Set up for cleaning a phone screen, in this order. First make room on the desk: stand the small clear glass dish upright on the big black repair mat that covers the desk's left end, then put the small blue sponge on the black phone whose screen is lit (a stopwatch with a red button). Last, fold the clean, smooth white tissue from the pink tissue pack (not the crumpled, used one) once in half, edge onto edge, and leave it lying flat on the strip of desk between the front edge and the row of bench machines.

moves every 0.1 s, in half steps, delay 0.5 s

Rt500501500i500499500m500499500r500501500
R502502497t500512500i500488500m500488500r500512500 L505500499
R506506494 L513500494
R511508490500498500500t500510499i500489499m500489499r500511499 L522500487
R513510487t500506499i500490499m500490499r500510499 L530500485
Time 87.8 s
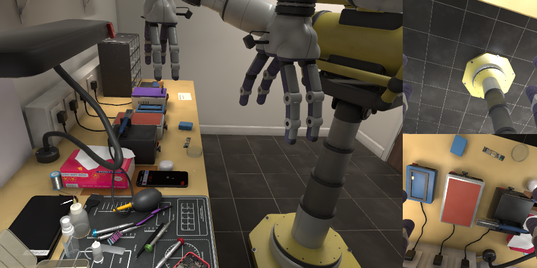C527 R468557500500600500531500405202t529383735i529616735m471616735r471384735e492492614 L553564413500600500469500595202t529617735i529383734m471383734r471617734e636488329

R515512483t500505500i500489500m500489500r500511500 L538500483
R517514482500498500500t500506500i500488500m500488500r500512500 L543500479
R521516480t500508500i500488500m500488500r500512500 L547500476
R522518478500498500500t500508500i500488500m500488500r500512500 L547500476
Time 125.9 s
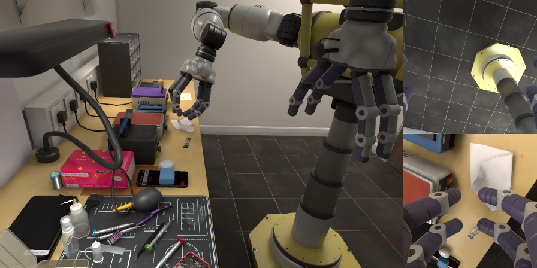C527 R489610517467590471586541530027t529474735i529527735m471526735r471474734e511518658 L585564397500600500469500595202t529617735i529383734m471383734r471617734e666491312

R490526497t500503499i500496499m500496499r500505499
R490528497t500508497i500489496m500489496r500512496
R492526498t500501500i500499500m500499500r500501500
R494520499t500498501r500497501
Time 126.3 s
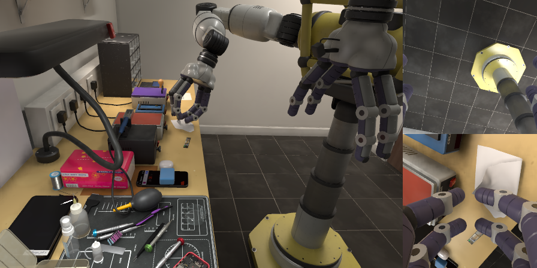C527 R487614517460586469580549534014t529481735i529520735m471521735r471481735e512520659 L585564397500600500469500595202t529617735i529383734m471383734r471617734e666491312

R494518499
R496512500
hold
Ri500504502
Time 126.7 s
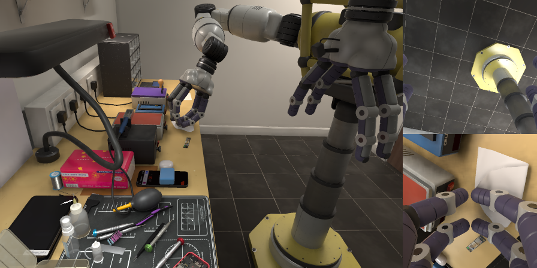C527 R485620516459585469579551534000t529488733i529512733m471513733r471489733e511522658 L585564397500600500469500595202t529617735i529383734m471383734r471617734e666491312

hold
Ri500505502
hold
Ri500506503
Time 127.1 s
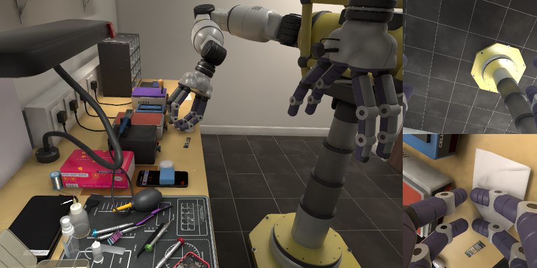C527 R484623516458585469579551534003t529484735i529513733m471515734r471484734e510523657 L585564397500600500469500595202t529617735i529383734m471383734r471617734e666491312

hold
R500498500i500507503
R498482499499500495500i500507503
R498460499500500488500
R503444499500498484500i500501500e511476509
R507440500501500482500i500497498e508474507
R509444501500500484500e507480504
R511452502501500487500
R506472501502500492500
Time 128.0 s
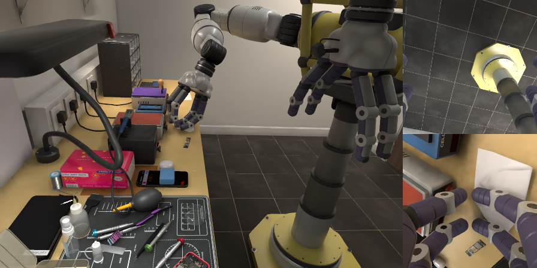C527 R484621516460586468580550534008t529484735i529518736m471515734r471484734e510522657 L585564397500600500469500595202t529617735i529383734m471383734r471617734e666491312

R503490499i500499500
hold
R500500500
R499504502
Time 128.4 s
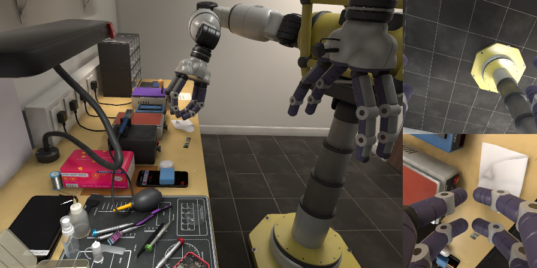C527 R486609516471590468585540535008t529484735i529517735m471516734r471484734e512518660 L585564397500600500469500595202t529617735i529383734m471383734r471617734e666491312

R499518506499500506500
R498534511499500513500
R501544514501500517500
R500546512501500517500
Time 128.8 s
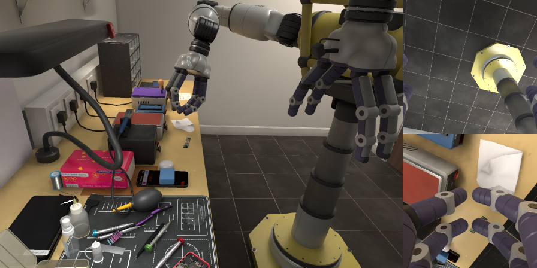C527 R487605516474592469586536535007t529484735i529516735m471516734r471484734e512517659 L585564397500600500469500595202t529617735i529383734m471383734r471617734e666491312

R498540508500500512500
R497532505499498506500
R493526503
R492524502500500500500
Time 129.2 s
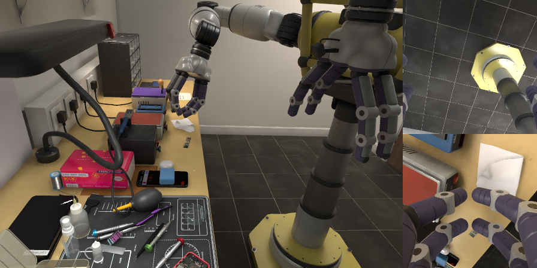C527 R486609517469590469584541535006t529484735i529516734m471516734r471484734e513518660 L585564397500600500469500595202t529617735i529383734m471383734r471617734e666491312

R491520499
R494518499
R497510501
hold
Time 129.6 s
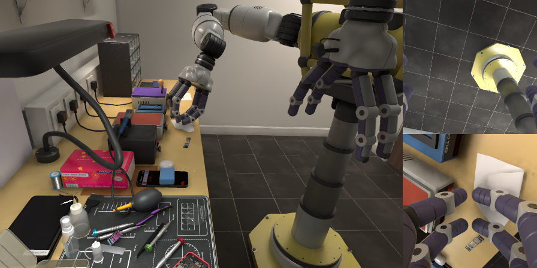C527 R485618519461587469580548536006t529484735i529516734m471516734r471484734e513522661 L585564397500600500469500595202t529617735i529383734m471383734r471617734e666491312

hold
Ri500504502
hold
R500500500i500505502
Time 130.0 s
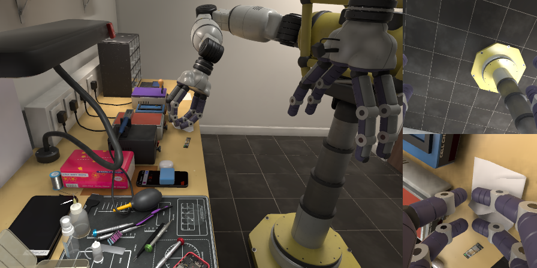C527 R483622519461587469580548536004t529484735i529514734m471516734r471484734e513523660 L585564397500600500469500595202t529617735i529383734m471383734r471617734e666491312

R498482499500500496500
R500460500501500491500i500505502
R502444501501500487500i500501500e507478504
R504440500501500487500i500499499e505476503
R510444499501500487500i500498499
R513454501500500488500
R507470500
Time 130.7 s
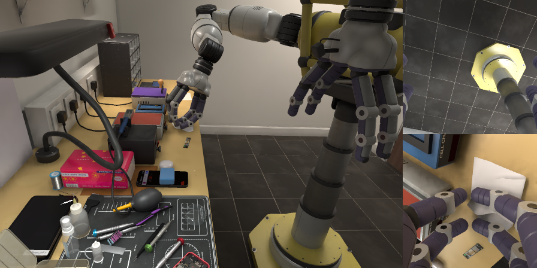C527 R483621519462587470580547536007t529484735i529516735m471516734r471484734e513523660 L585564397500600500469500595202t529617735i529383734m471383734r471617734e666491312

hold
hold
hold
R509474501501500491500t500494500i500506500m500507500r500494500
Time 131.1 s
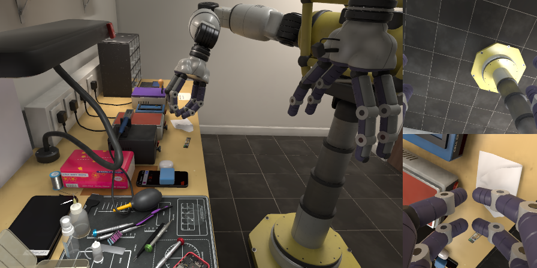C527 R485609520471591470585539536007t529484735i529517734m471516734r471484734e514519662 L585564397500600500469500595202t529617735i529383734m471383734r471617734e666490312

R518448501502500485500t500482500i500518500m500519500r500482500
R525430501502500480500t500476500i500526500m500526500r500474500
R528424500502500478500t500481500
R525432501502500480500e496472491
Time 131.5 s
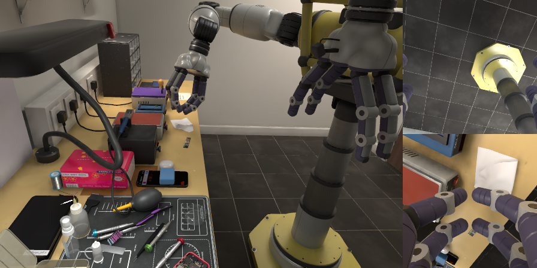C527 R486605519473592470586537536007t529484735i529516734m471516734r471484734e515518662 L585564397500600500469500595202t529617735i529383734m471383734r471617734e666490312

R522444499501500482500
R513466498
hold
hold
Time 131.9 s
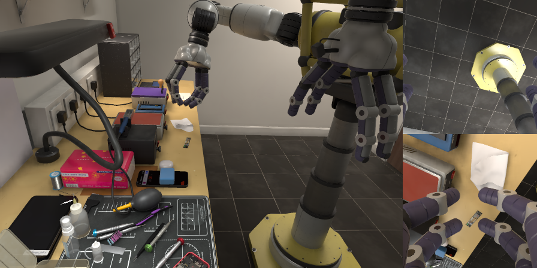C527 R490596520482594470589529536039t529467735i529531734m471532734r471469734e515516662 L585564397500600500469500595202t529617735i529383734m471383734r471617734e666490312

hold
hold
hold
hold
